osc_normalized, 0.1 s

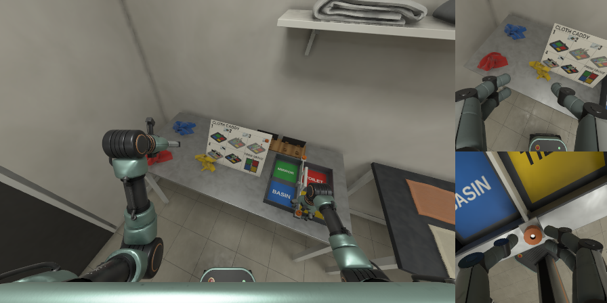R 422 -380 885, 0 -1 -100, -72 -69 1, 38, tips 0 -28 145, 12 27 146, -12 27 147. L 545 238 1271, 69 0 -72, 0 -100 0, 59, tips 0 39 146, 12 -38 147, -12 -38 147. Base. Head 0 49. Camera 132 -1 1700, 66 0 -75, 0 -100 0

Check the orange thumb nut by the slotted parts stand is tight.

[0.001, 0.007, 0.043, 0.014, 0.000, 0.098, 0.40, 0.000, 0.000, 0.000, 0.000, 0.000, 0.000, 0.000, 0.000, 0.000, 0.000, 0.000, 0.000, 0.000, 0.000, 0.000, 0.05, 0.000, 0.000, 0.000, 0.000, 0.000, 0.000, 0.000, 0.000, 0.000, 0.000, 0.000, 0.000, 0.000, 0.000]
